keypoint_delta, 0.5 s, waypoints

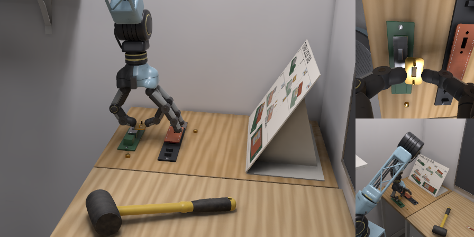R -78 559 1542, 9 100 -2, 99 -9 -11, 22, tips 0 -25 158, 30 106 170, 0 20 161, -30 106 170. Camera 604, 1 33 94, 100 -4 0

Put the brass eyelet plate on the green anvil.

R479507526509499498494500501t500503499i500500500m500495498r500500500
